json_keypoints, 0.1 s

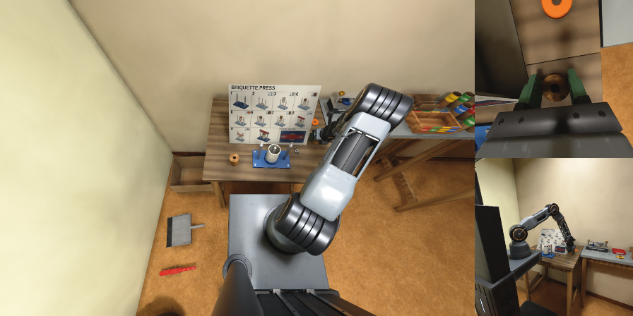R 530 -264 855, 48 -2 -88, -3 -100 1, 46. Base. Head 0 62. Camera 4 166 1593, 47 0 -88, 0 -100 0
{"arm": {"points": [472.0, -261.0, 959.8, 530.8, -230.8, 854.4, 528.8, -296.5, 855.0]}, "base": [0.0, 0.0, 0.000], "head": [0.000, 1.080]}

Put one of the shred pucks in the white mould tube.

{"arm": {"points": [470.0, -261.0, 975.7, 528.7, -234.8, 870.3, 527.0, -292.6, 870.8]}, "head": [-0.001, 1.078]}
